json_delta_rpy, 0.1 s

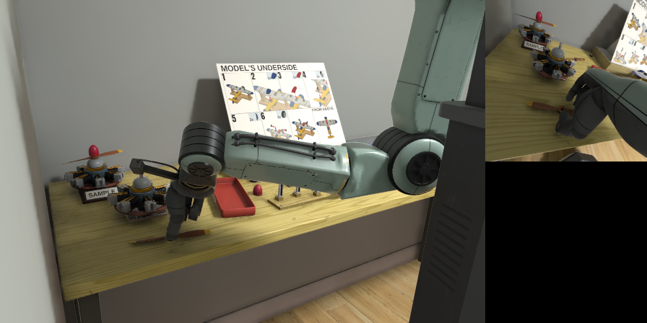R 278 417 820, 8 22 -97, 98 -19 4, 14, tips 22 33 129, 23 79 131, 8 53 89, -13 49 80. Camera -414 446 1196, 92 -23 -31, -24 -97 2

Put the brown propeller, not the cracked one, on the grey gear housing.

{"arm": {"position": {"x": -0.6, "y": 1.1, "z": -3.1}, "rotation": {"roll": -0.1, "pitch": 0.5, "yaw": 0.0}, "thumb": {"thumb_x": 0.0, "thumb_y": 2.1, "thumb_z": 0.8}}}
